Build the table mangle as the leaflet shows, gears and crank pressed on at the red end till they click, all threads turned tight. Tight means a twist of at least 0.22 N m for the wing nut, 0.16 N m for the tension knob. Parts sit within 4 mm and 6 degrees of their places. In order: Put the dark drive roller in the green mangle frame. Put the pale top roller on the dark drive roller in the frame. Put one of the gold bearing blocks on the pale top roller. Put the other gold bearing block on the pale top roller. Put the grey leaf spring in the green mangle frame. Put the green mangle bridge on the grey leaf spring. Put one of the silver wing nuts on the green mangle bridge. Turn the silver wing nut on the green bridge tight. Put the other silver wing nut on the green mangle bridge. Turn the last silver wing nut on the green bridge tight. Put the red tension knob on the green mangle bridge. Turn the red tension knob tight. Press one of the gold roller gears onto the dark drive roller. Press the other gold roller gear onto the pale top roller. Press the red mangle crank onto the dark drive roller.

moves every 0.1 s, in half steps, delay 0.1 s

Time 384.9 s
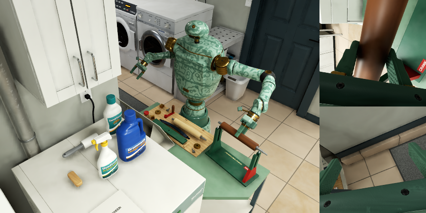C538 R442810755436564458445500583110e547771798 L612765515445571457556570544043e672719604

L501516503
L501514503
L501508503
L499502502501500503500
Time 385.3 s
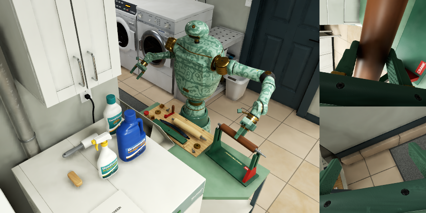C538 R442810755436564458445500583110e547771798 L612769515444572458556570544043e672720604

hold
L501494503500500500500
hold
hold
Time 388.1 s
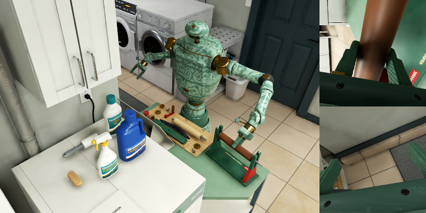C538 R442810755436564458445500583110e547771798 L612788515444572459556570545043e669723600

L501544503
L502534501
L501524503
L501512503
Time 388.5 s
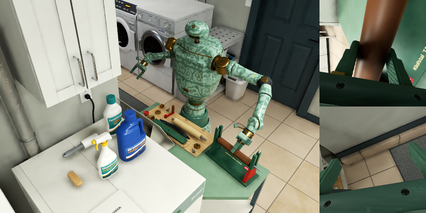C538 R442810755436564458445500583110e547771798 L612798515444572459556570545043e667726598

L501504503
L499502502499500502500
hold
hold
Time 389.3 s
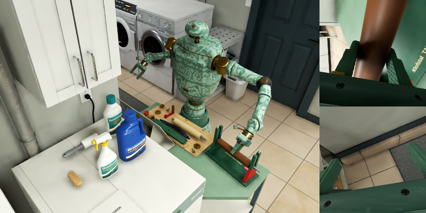C538 R442810755436564458445500583110e547771798 L612800515443571458556571544043e666726597

hold
L500500500500500500510
L500500500500500500508
hold
hold
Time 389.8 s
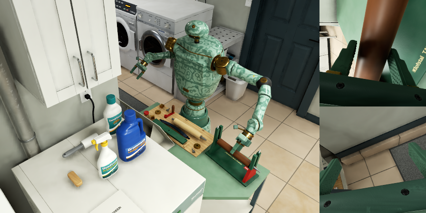C538 R442810755436564458445500583110e547771798 L612800515443571458556571544051e666726597

L503498503
L508494509
L514484515
L520468523502502501500
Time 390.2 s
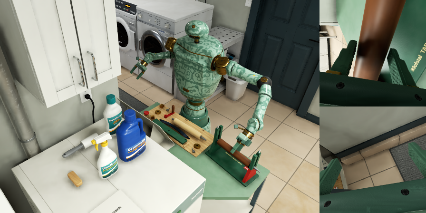C538 R442810755436564458445500583110e547771798 L614798516443571458556571544051e668725599

L523452534506504502500
L518436550510508503500
L508426563515514505500
L491418575523520507500
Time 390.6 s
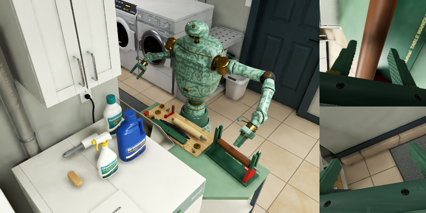C538 R442810755436564458445500584110e547771798 L617786526440572465557569545051e674719607

L474418584527524506504
L460426590532528506500
L446436592535530502500
L434450592534530500500
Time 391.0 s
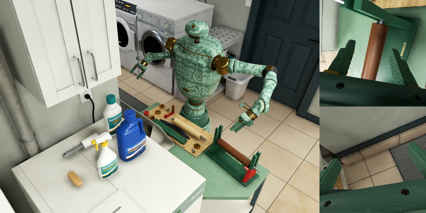C538 R442810755436564458445500584110e547771798 L610771544434575492563561548055e677713611

L423466591533526496500
L418486588527524487500
L418508581522520477500e476522461
L418530575514514469500
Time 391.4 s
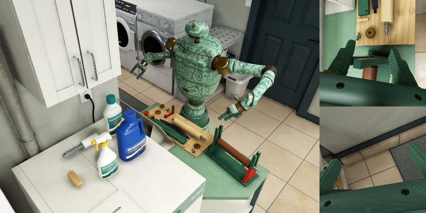C538 R442810755436564458445500584110e547771798 L594768562442580517576545547055e673714606

L421548566507508463500
L426564563500504458500
L425570559497498457500
L425572554492490460500
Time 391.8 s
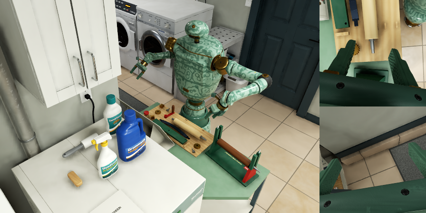C538 R442810755436564458445500584110e547771798 L578780575468593520587520545055e662726593

L423570552488480465500
L421566551485474468500
L422564549484470472500
L426564544484470476500
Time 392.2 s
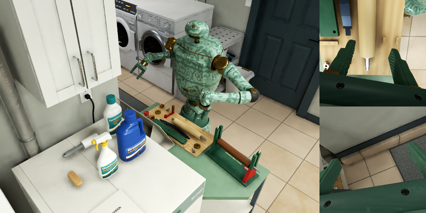C538 R442810755436564458445500584110e547771798 L562795585489599509581504559055e640744583

L438562537487474481500
L456554528490480486500
L471544518492488491500
L486532510497494497500
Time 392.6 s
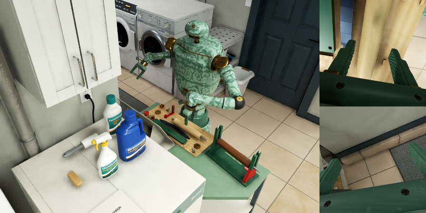C538 R442810755436564458445500584110e547771798 L551806592499600500571500570055e624753581

L497520503
L500508500
L500502500500500500500
hold
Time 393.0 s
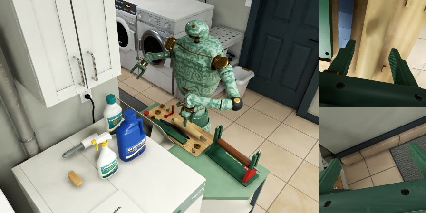C538 R442810755436564458445500583110e547771798 L551809592499600500570500571055e623754581

hold
hold
hold
L503498499
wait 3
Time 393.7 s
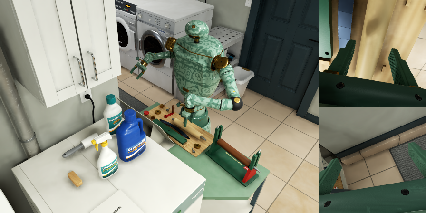C538 R442810755436564458445500583110e547771798 L551809592499600500570500571055e623754581

L500506500
L500514500
L500524500498500499500
L500530500
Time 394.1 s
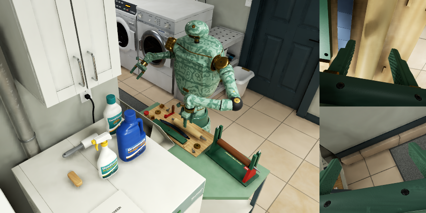C538 R442810755436564458445500583110e547771798 L551812592500600500570500571055e623755582

L500534500
L500534500
L500532500
L500526500
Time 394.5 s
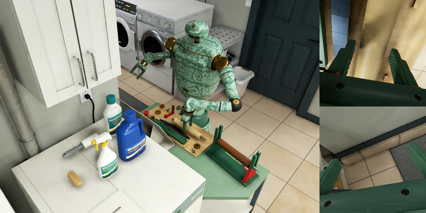C538 R442810755436564458445500583110e547771798 L551819592500600499570500571055e623758583

L499520502
L500512500
hold
hold
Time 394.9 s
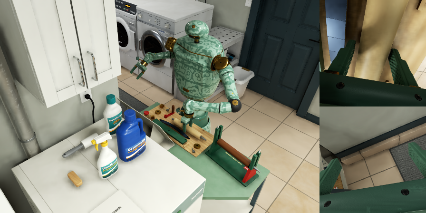C538 R442810755436564458445500583110e547771798 L551822592500600499570501571055e622760584

L502500501
hold
hold
hold
L500500500500500500460
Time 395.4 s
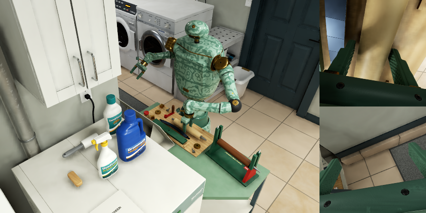C538 R442810755436564458445500583110e547771798 L551822592500600499570501571055e623760584

L500500500500500500460
L500498500500500500460
L500498500500500500490
L500494500500500500490
L500488500500500500490
L502472501
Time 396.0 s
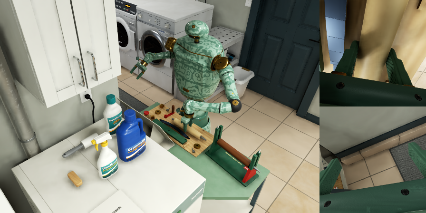C538 R442810755436564458445500583110e547771798 L551822592500600499570500571043e623759583

L507456498499500502500
L518434495497500503500
L532418491497502503500
L546406487496502505500
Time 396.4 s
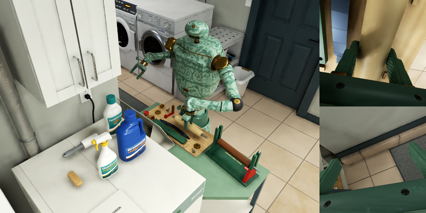C538 R442810755436564458445500583110e547771798 L553814591499600499570502571043e625755582

L560400483496502505500
L571396480494500506500
L574394479494502506500
L575394479494502506500
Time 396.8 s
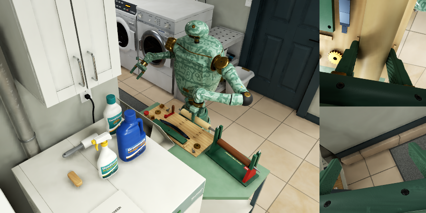C538 R442810755436564458445500583110e547771798 L566792587493600494571509570043e644739583

L574394477494502506500
L576398478492502506500
L579404476491502508500
L584420474491502510500
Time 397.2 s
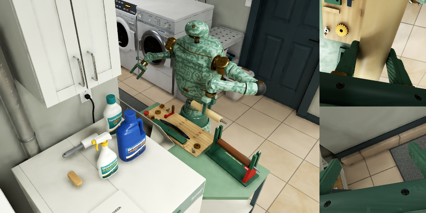C538 R442810755436564458445500583110e547771798 L582771583488599490572516567043e663723594

L590440467491502510500
L594462454488502511500
L590482438487502515500e560468602
L577492419487502515500e539490571
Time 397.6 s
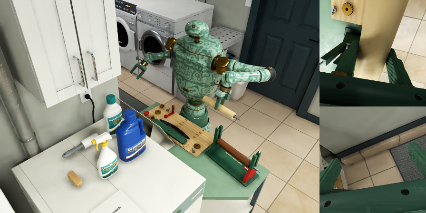C538 R442810755436564458445500583110e547771798 L600761575480596483572526564043e679712615

L558496401485502514500e516504530
L540496385486502512500
L524496376486502512500
L512494372488502511500
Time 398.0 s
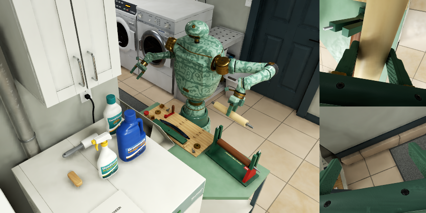C538 R442810755436564458445500583110e547771798 L611761553469592475570539559043e680714616

L505494370488502511500
L501496375488502511500
L500504387489502509500
L500512412491502508500
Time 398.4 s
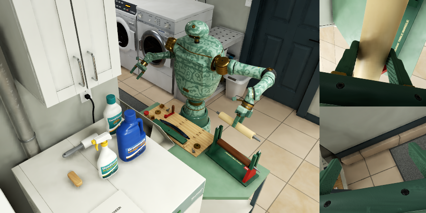C538 R442810755436564458445500583110e547771798 L613761527461587470568549555043e672719604

L499520437492500506500
L497522463
L497520484
L497512497
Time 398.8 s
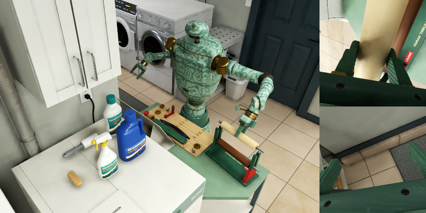C538 R442810755436564458445500583110e547771798 L613766515459584466566554552043e668722599

hold
L499498504
hold
hold
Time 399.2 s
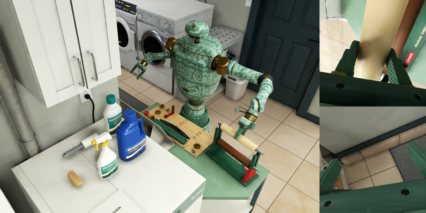C538 R442810755436564458445500583110e547771798 L613767515459585466566553552043e668722599

hold
L499494502
L499494504499502502500
hold
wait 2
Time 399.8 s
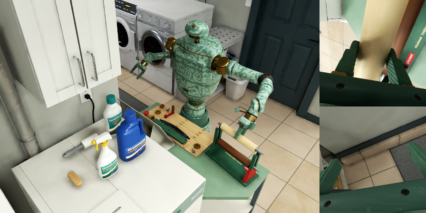C538 R442810755436564458445500583110e547771798 L613767515458584467566554552043e668722599

L499496502
L499498502
L499502502
L499506502
L501508503
L501506503500500500500
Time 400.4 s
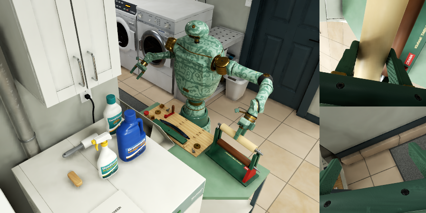C538 R442810755436564458445500583110e547771798 L613769515458584467566554552043e668722599

L501506503
L499506502
L499508502
L501506503
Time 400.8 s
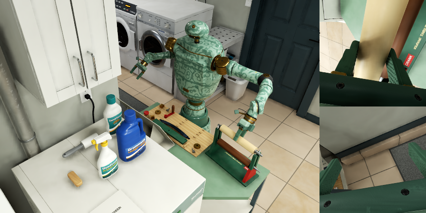C538 R442810755436564458445500583110e547771798 L613771515458584467566554552043e668722599

L501506503
L501502503
L499500502
hold
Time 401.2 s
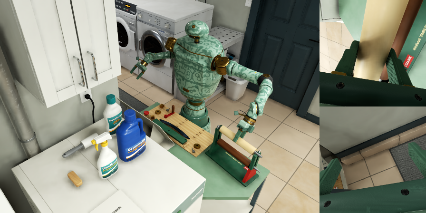C538 R442810755436564458445500583110e547771798 L613773515458584467567554552043e668722599

hold
L501502503
L501514503
L499530502
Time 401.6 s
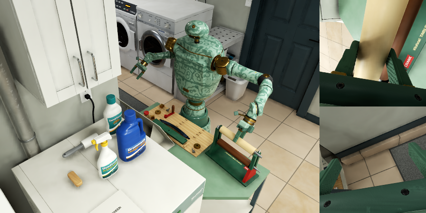C538 R442810755436564458445500583110e547771798 L613774515458584467567554552043e668722599

L500540500
L499546502
L501546503
L501536503
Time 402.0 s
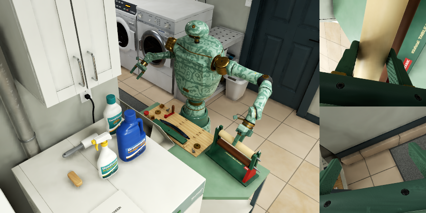C538 R442810755436564458445500583110e547771798 L613784515458584467566554552043e667723597

L501528503502500501500
L502514501
L500504500
hold
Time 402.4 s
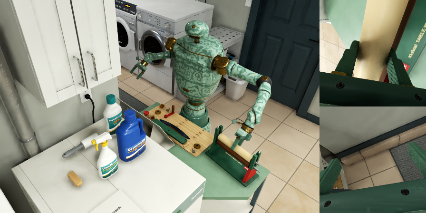C538 R442810755436564458445500583110e547771798 L613789515457584467566554552043e666724597

hold
L502496501
hold
hold
hold
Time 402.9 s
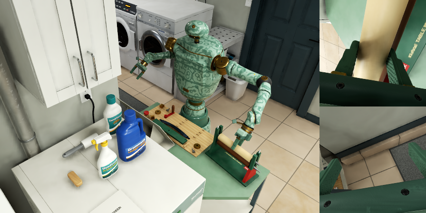C538 R442810755436564458445500583110e547771798 L613789515458585467566553552043e666724597

hold
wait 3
L499498502500500500510
L499498502500500500508
hold
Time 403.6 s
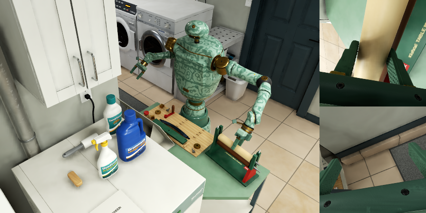C538 R442810755436564458445500583110e547771798 L613789515458585467566553552051e666724597

hold
L502500501
L505492504
L510482509
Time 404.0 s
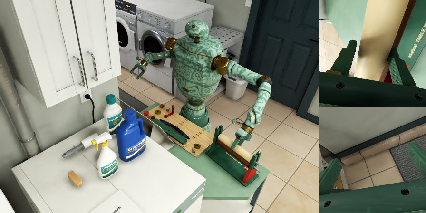C538 R442810755436564458445500583110e547771798 L613789515458585468566553552051e666724597

L514464521
L513450533503502503500
L505438552506502506500
L491434569512504510500
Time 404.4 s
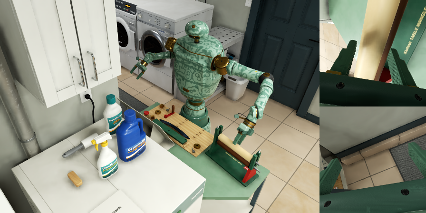C538 R442810755436564458445500583110e547771798 L615781520457584469566554553051e669721601

L473434588515504511500
L456440602519506514492
L446448607521508513500
L439458609524510512500e516490528
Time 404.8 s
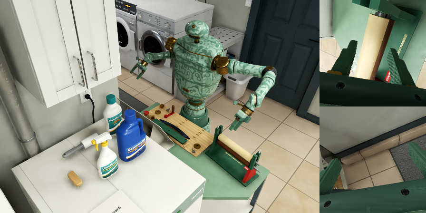C538 R442810755436564458445500584110e547771798 L608767542448583480563553557043e677713612

L431474606527510508500e504500508
L424492604530512505500e495506490
L416510602534514500500e482510469
L412520601536514499500e471520453
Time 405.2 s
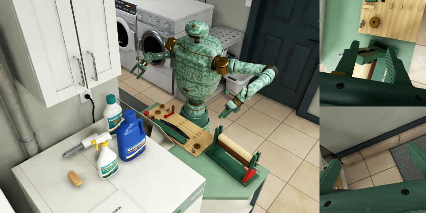C538 R442810755436564458445500584110e547771798 L593765563445583501566543561043e676714611

L410526600537514497500e465530445
L408526599535514496500
L409526597531512495500
L412526596528510496500
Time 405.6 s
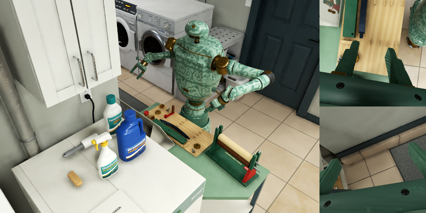C538 R442810755436564458445500584110e547771798 L574770583449582526573525563043e668721599

L412528594523506494500
L413528592519502493500
L411530590513498492500
L411530590511494491500e410554451
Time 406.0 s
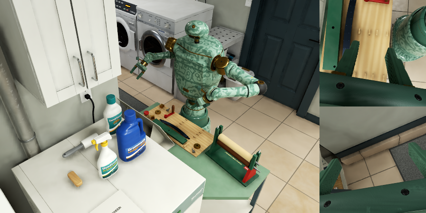C538 R442810755436564458445500584110e547771798 L556776602454580538575513564043e653732587

L413532590509492490500
L414530588507490492500
L412532588508490494500
L412532588508490494500
